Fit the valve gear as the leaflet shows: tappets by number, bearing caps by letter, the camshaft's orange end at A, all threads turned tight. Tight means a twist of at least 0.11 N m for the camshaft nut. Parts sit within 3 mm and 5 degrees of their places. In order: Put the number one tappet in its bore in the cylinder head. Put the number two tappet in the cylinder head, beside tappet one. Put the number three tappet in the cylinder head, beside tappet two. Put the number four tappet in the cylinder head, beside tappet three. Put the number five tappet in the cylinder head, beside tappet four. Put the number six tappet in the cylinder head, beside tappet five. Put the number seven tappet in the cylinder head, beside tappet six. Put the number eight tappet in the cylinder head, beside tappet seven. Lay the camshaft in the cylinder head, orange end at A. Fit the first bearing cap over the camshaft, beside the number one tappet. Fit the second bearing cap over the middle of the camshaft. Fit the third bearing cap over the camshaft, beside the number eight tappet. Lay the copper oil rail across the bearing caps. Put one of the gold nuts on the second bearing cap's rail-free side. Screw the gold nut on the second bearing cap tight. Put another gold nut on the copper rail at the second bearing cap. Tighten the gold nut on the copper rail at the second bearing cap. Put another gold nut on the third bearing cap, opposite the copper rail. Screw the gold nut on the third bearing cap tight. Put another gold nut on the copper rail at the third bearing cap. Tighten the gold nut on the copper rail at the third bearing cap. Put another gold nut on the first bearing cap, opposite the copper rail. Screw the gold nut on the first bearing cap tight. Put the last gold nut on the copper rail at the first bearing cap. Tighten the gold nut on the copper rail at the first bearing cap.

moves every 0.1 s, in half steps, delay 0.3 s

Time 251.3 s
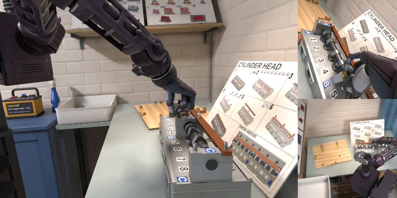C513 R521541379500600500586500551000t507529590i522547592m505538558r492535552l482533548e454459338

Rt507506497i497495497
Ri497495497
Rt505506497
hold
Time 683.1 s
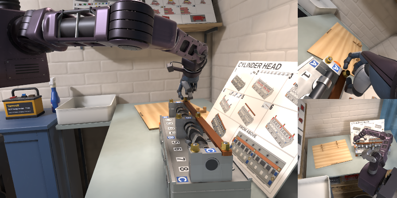C513 R534542428500600500499500600003t505528590i524549592m505537559r492535553l481534547e493484356

Rt505504497i496495497
Rt505504497i496496497
Rt506504497i496496497
hold
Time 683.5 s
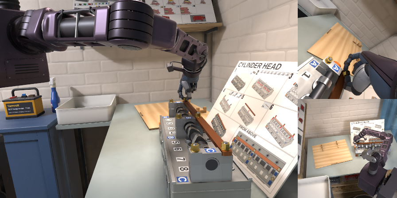C513 R533541428500600500499500600000t509529591i522547592m505537559r492535553l481534547e493484356

Rt504506497i497495497
Rt503506497
Rt501499500i498500500
Rt500498500i499503500
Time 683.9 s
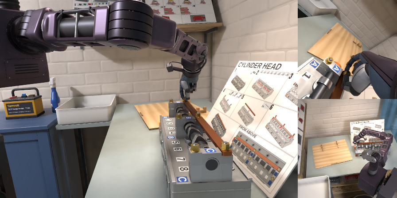C513 R533541428500600500499500600003t514528591i518549593m505537559r492535553l481534547e493484356

Rt500496500i499505500
Rt499497500i501504500
Rt495498500i505502500
Rt490501500i508499500
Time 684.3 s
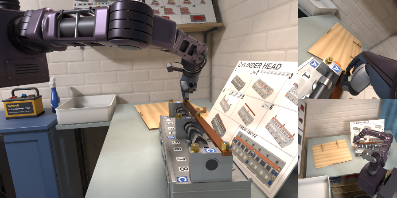C513 R533542428500600500499500600005t516526591i515551593m505537559r492535553l481534547e493484356

Rt489502500i509497500
Rt493503499i506495499
Rt499505499i500494499
Rt504508499i496492498
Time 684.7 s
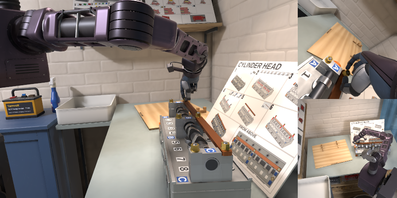C513 R534542428500600500499500600009t511524591i519554593m505537559r492535553l481534547e493484356

Rt506509498i495492497
Rt506505499
hold
Rt505504498i497495497
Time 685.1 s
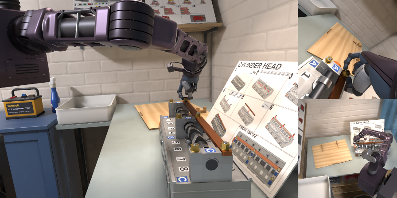C513 R534542428500600500499500600001t506529590i523548592m505537559r492535553l481534547e493484356

Rt505504498i496496497
Rt506504497i496496497
Ri496495497
Rt506505497i497495497
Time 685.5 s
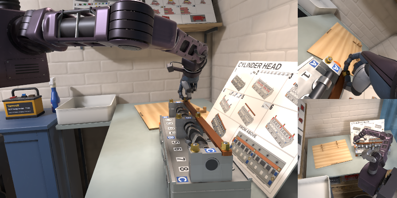C513 R534542428500600500499500600000t509529590i522548592m505537559r492535553l481534547e493484356

hold
Rt505506498i499495498
Rt502498500i498502500
Rt502496500i499505500
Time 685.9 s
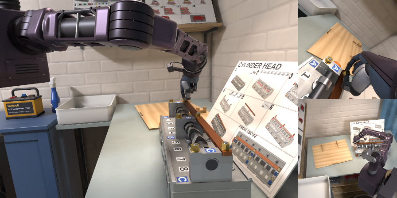C513 R534542428500600500499500600003t513528590i517549592m505537559r492535553l481534547e493484356

Rt500496500i499505500
Rt497498500i503503500
Rt492500500i507500500
Rt489501500i509497500
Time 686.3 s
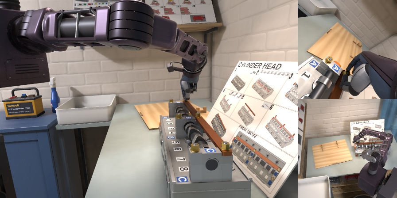C513 R534542428500600500499500600007t516525590i515552592m505537559r492535553l481534547e493484356

Rt491502500i507496500
Rt497504500i503495500
Rt503507499i498493498
Rt505509498i495492497
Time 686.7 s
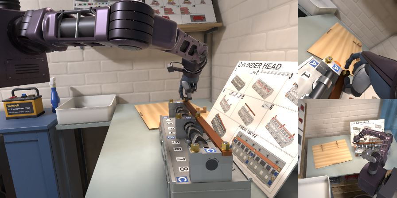C513 R534542428500600500499500600007t507525590i523552592m505537559r492535553l481534547e493484356

Rt506506499
hold
hold
Rt506504497i497495497
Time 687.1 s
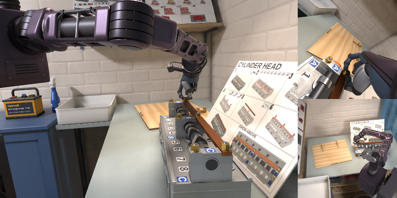C513 R534542428500600500499500600000t507530590i522547592m505537559r492535553l481534547e493484356

Rt506504497i496496497
Rt507504497i496496497
Rt506505497i496495497
Rt505505497
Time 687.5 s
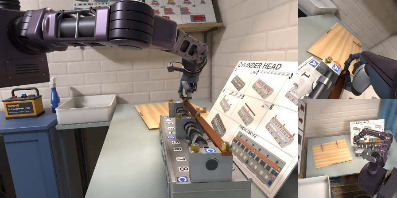C513 R534542428500600500499500600001t509529591i521548592m505537559r492535553l481534547e493484356

Rt504506497
Rt502498500i499501500
Rt501497500i499504500
Rt501496500i499505500
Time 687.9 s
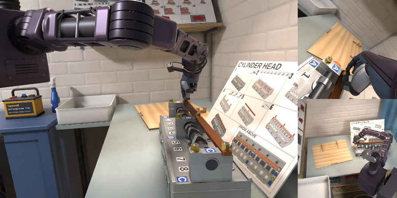C513 R534542428500600500499500600003t514528590i516549592m505537559r492535553l481534547e493484356

Rt498497500i501504500
Rt494499500i505502500
Rt490501500i509498500
Rt490502500i509496500
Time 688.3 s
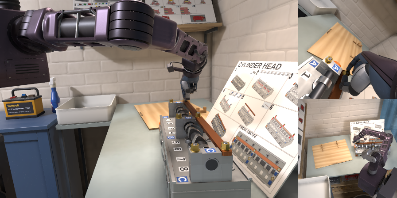C513 R534542428500600500499500600008t516525590i515553592m505537559r492535553l481534547e493484356

Rt494503500i505495500
Rt500506499i499494499
Rt505508499i496492498
Rt506508498i495492497
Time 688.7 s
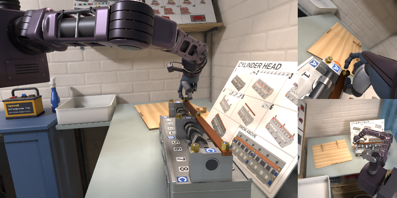C513 R534542428500600500499500600007t505525590i524552592m505537559r492535553l481534547e493484356

Rt506505499i497495498
hold
Rt506504498i496496497
Rt506504498
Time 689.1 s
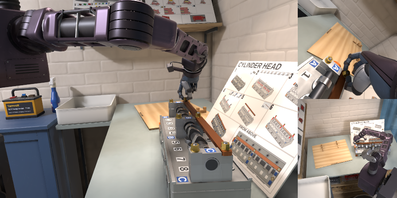C513 R534542428500600500499500600000t507530590i522547592m505537559r492535553l481534547e493484356

Rt507504497i496495497
Rt506505497i497495497
Rt506505497i497495497
hold
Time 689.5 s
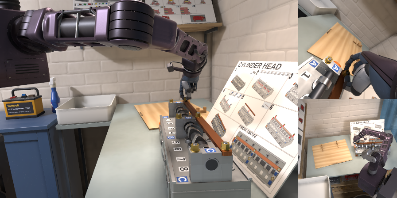C513 R534542428500600500499500600002t510529591i519549593m505537559r492535553l481534547e493484356

hold
Rt501498500i499503500
Rt501496500i499505500
Rt500496500i500505500
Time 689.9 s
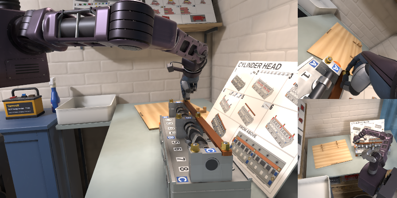C513 R534542428500600500499500600003t515528590i515549592m505537559r492535553l481534547e493484356

Rt496498500i503503500
Rt492500500i508500500
Rt489502500i509497500
Rt492503500i507496500
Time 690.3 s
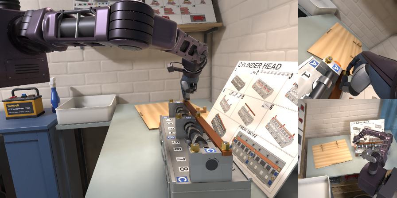C513 R534542428500600500499500600009t516524590i515554592m505537559r492535553l481534547e493484356

Rt498504499i502494499
Rt503507499i497492498
Rt506508498i495491497
Rt506505499i496494498
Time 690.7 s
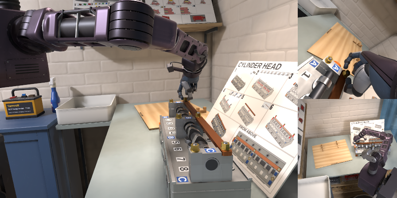C513 R534542428500600500499500600005t505526590i524551592m505537559r492535553l481534547e493484356

hold
Rt505504498i496496497
Rt505504498
Rt506505497i496496497
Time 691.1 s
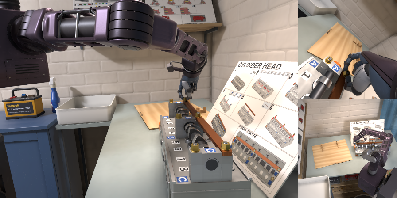C513 R534542428500600500499500600000t508529591i522547592m505537559r492535553l481534547e493484356

Rt506505497i497495497
Rt506505497i497495497
hold
Rt504506497
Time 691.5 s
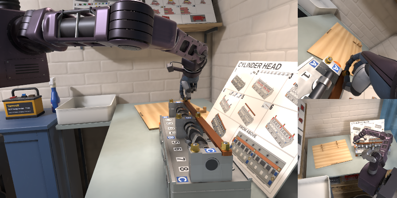C513 R534542428500600500499500600002t511528591i519549593m505537559r492535553l481534547e493484356

Rt501498500i499501500
Rt501497500i499505500
Rt500496500
Rt497497500i501504500
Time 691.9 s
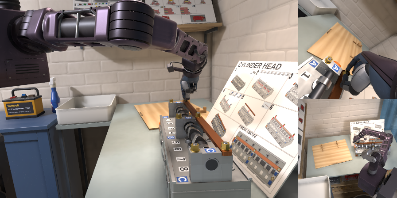C513 R534542428500600500499500600003t516528590i516549592m505537559r492535553l481534547e493484356

Rt493499500i506501500
Rt490501500i509498500
Rt491502500i509496500
Rt495504500i504495499
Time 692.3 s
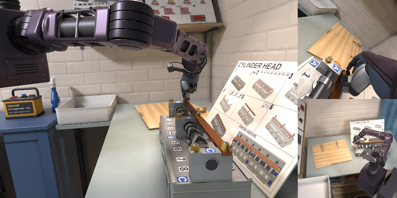C513 R534542428500600500499500600009t514524590i516554592m505537559r492535553l481534547e493484356

Rt501506499i498493498
Rt505508498i495492497
Rt506506499i495493498
hold
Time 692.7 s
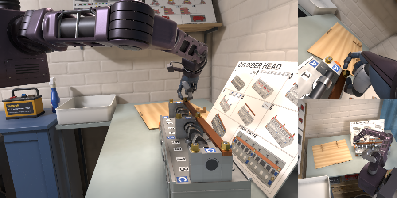C513 R534542428500600500499500600004t505527590i525550592m505537559r492535553l481534547e493484356

R498500501t505504499i497495498
Rt505505497i497495497
Rt506505497
Rt506505497i496495497
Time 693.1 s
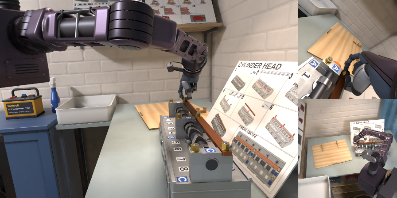C513 R533541428500600500499500600001t508529591i521548593m505537559r492535553l481534547e493484356

Rt506505497
Rt505506497
Rt504506497
Rt502499500i499501500
